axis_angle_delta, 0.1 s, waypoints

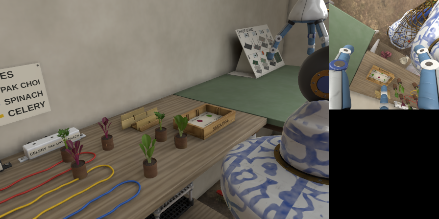R 193 -266 1050, 0 0 -100, 0 100 0, 142, tips 0 -82 147, 71 41 147, -71 41 147. Base. Camera -25 502 1186, 66 -65 -37, -71 -70 -5

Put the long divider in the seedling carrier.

position: 0.3 0.2 -0.1; thumb: 0.0 0.2 0.0; index: -0.2 -0.1 0.0; middle: 0.2 -0.1 0.0
base: 0.0 -0.1 0.0
